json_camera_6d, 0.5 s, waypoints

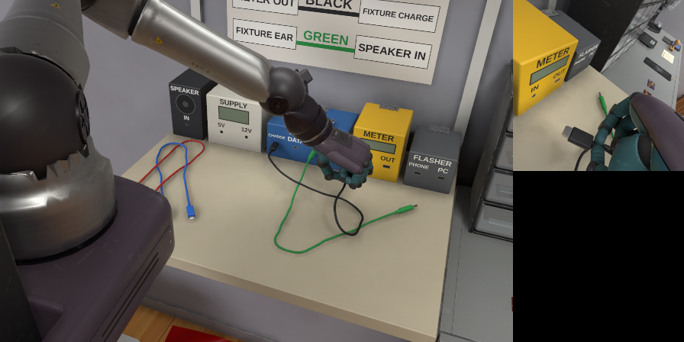R 164 21 923, 6 72 69, 99 6 -14, 0, tips 18 37 106, 19 53 108, 7 44 68, -10 41 60, -22 40 54. Base. Camera 579, 1 -83 -55
{"arm": {"position": [0.164, 0.021, 0.923], "rotation": [0.144, -0.692, 0.707, 0.988, 0.060, -0.142], "gripper": 0.000, "thumb": [0.018, 0.037, 0.106], "index": [0.019, 0.053, 0.108], "middle": [0.007, 0.044, 0.068], "ring": [-0.010, 0.041, 0.060], "little": [-0.022, 0.040, 0.054]}, "base": [0.000, 0.000, 0.000]}

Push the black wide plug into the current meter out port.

{"arm": {"position": [0.234, 0.039, 0.945], "rotation": [0.418, -0.650, 0.634, 0.899, 0.199, -0.389], "gripper": 0.000, "thumb": [0.018, 0.041, 0.104], "index": [0.020, 0.049, 0.106], "middle": [0.007, 0.044, 0.066], "ring": [-0.010, 0.042, 0.059], "little": [-0.022, 0.040, 0.053]}, "base": [0.000, 0.000, 0.000]}
